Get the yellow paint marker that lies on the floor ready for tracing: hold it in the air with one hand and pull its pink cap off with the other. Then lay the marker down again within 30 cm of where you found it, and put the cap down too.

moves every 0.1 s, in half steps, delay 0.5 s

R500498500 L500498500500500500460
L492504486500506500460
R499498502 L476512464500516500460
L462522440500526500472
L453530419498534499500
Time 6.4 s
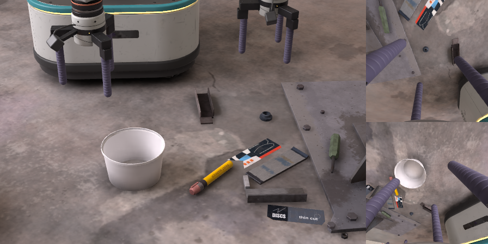C533 R453661541500600500400500495116e406527592 L554665587500600500400500495116e543507614

L447534409498538499500
L444536410500540500500
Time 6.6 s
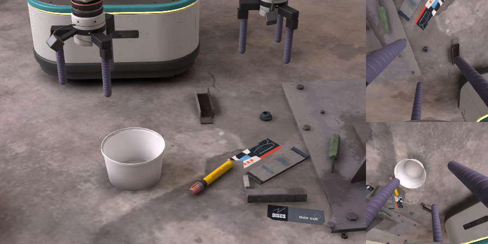C533 R453661541500600500400500495116e406527592 L554665586500600500400500496107e543507614

L446540411500540500500
L448542412498540499500
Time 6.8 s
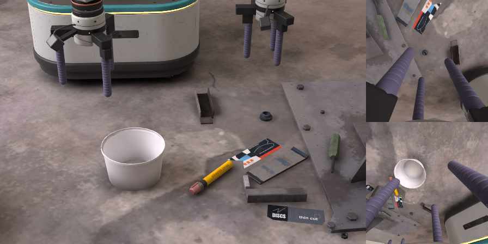C533 R453661541500600500400500495116e406527592 L551667581500600500400500504069e541509612

L448546412497538501500
L450552416497538501500
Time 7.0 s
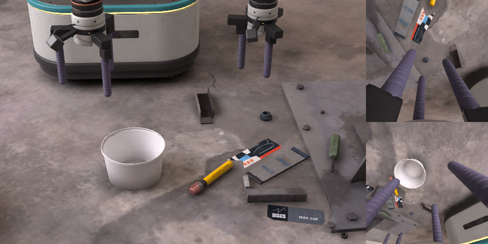C533 R453661541500600500400500495116e406527592 L545671572500600500402500518066e538514607

L462554436497534501500
L476548460497526501500
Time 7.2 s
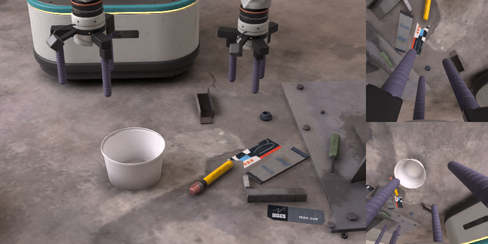C533 R453661541500600500400500495116e407527592 L539676562500600501406500533066e534520602

L488530480497514501500
L497510494498506499500
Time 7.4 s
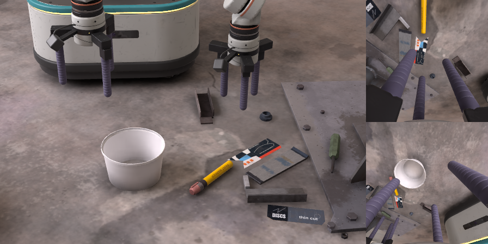C533 R453661541500600500400500495116e407527592 L534681552500600501412500547066e531528598

hold
hold
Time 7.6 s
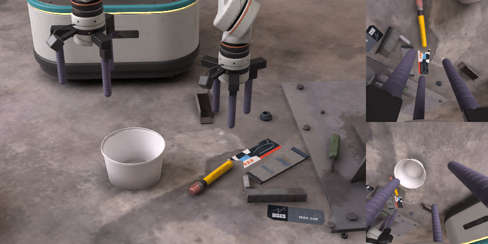C533 R453661541500600500400500495116e407527592 L528687543500600501419499559066e529537594

hold
hold
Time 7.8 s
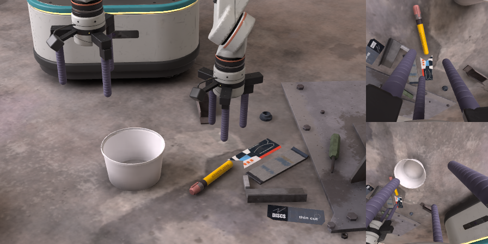C533 R453661541500600500400500495116e407527592 L526693540500600501424499565066e528544592

hold
L500496500
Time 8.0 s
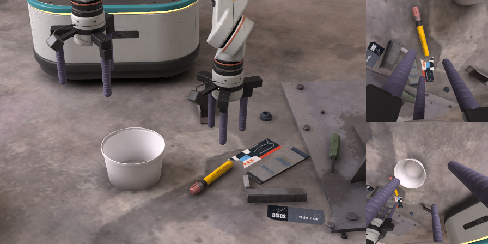C533 R453661541500600500400500495116e407526592 L526693539500600500425500567066e528546592

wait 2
L498500499
L487514491
L477534480
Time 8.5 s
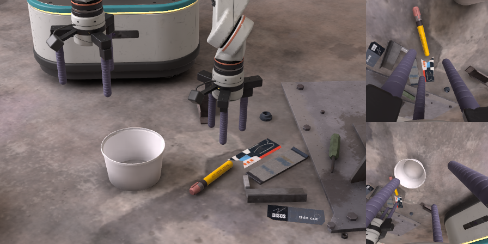C533 R453661541500600500400500495116e406527592 L526693539500600500425500566066e528546592

L478562479
L483582481
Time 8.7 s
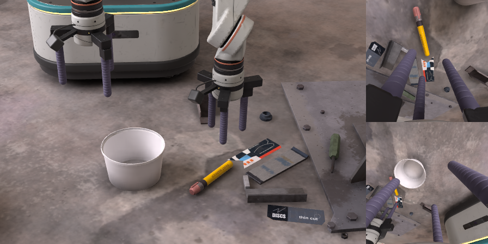C533 R453661541500600500400500495116e406527592 L526693539500600500425500566066e528545592

L490582490
L494568494
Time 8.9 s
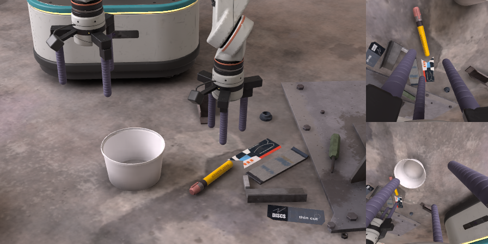C533 R453661541500600500400500495116e406527592 L526694539500600500425500566066e528546592

L498548499
L500532500
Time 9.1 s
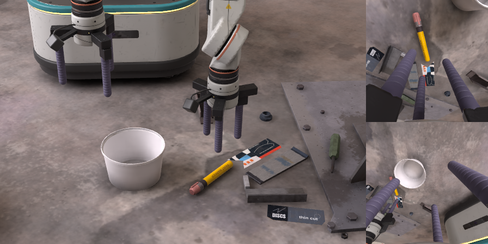C533 R453661541500600500400500495116e406527592 L523699536500600500425500566066e526550590

L500514500
hold
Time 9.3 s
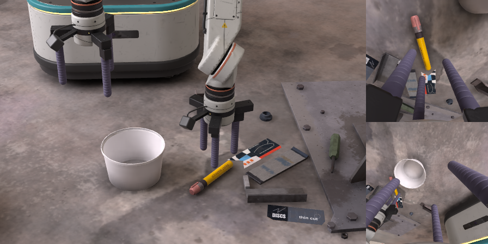C533 R453661541500600500400500495116e407527592 L521709534500600501425499566066e524560589

hold
hold
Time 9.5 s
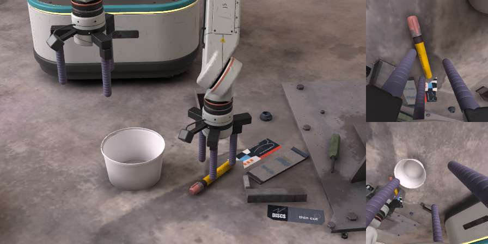C533 R453661541500600500400500495116e407526592 L521716534500600501425499566066e523569589

R500498500500500500460 L502498501500500500460
R500498500500500500460 L502498501500500500460
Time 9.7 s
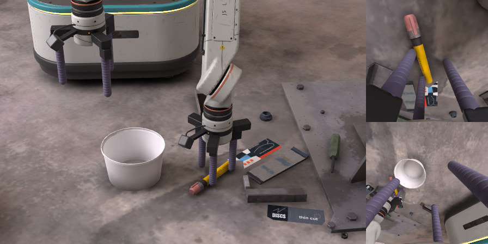C533 R453661541500600500400500495116e407526592 L521719534500600500425500566066e523573590

R500498500500500500460 L500498500500500500460
R500498500500500500460 L500496500500500500460
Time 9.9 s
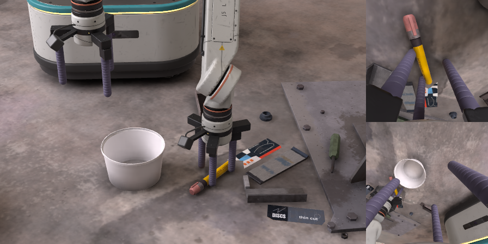C533 R453661541500600500400500495116e406527592 L521719534500600500425500566066e523574590

R499498502498500499460 L500496500500500500467
R499498502498500499476
R500498500500500500500
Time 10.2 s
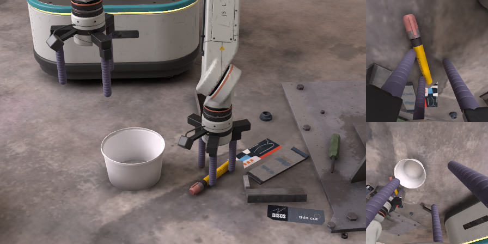C533 R453661541500600500400500495116e406527592 L521719534500600500425500566066e523574590

R500498500
R502498501501500498500 L499494502
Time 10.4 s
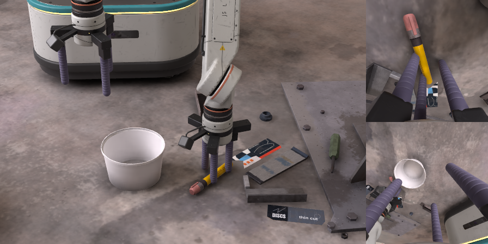C533 R453661541500600500400500495094e407527592 L521719534500600500425500566033e523574590

R512492500504498489500 L499472502
R526488498507496479500 L496448503497500501500
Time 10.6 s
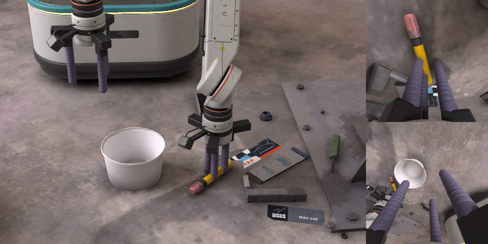C533 R453661541500600500400500495066e407526592 L521719534500600500425500566027e523574590

R534486496509496471500 L495434502487504507500
R539486496511494467500 L490432506478510511500
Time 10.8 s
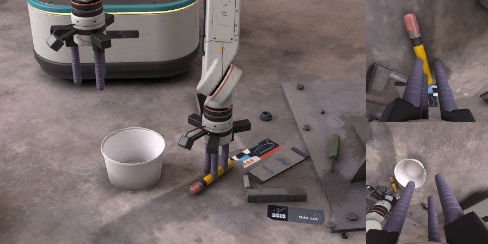C533 R453661541500600500400500495052e407527592 L521719534500600500425500566027e523574590

R541484495510494465500 L484430509473514515500
R546482495511494463500 L478428515471516516500
